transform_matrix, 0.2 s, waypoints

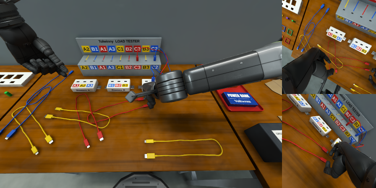R 480 -30 37, -1 0 -100, 96 29 0, 10, tips 17 29 106, 17 65 107, 7 43 74, -10 40 66, -21 39 59. L 474 252 213, -30 -64 -71, -30 -64 71, 10, tips 15 -28 124, 15 -65 125, 6 -43 74, -10 -40 66, -21 -39 60. Base. Head 0 36. Camera 201 1 423, 64 0 -76, 0 -100 0
right matrix: -0.287 0.958 -0.005 0.480 0.958 0.287 0.002 -0.030 0.004 -0.005 -1.000 0.037; gripper: 0.010; thumb: 0.017 0.029 0.106; index: 0.017 0.065 0.107; middle: 0.007 0.043 0.074; ring: -0.010 0.040 0.066; little: -0.021 0.039 0.059
left matrix: 0.906 -0.301 -0.297 0.474 -0.423 -0.642 -0.640 0.252 0.002 0.705 -0.709 0.213; gripper: 0.010; thumb: 0.015 -0.028 0.124; index: 0.015 -0.065 0.125; middle: 0.006 -0.043 0.074; ring: -0.010 -0.040 0.066; little: -0.021 -0.039 0.060
base: 0.000 0.000 0.000
head: 0.000 0.627

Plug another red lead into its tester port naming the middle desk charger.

right matrix: -0.287 0.958 -0.004 0.480 0.958 0.287 0.002 -0.030 0.003 -0.003 -1.000 0.035; gripper: 0.011; index: 0.017 0.066 0.107
head: -0.003 0.627
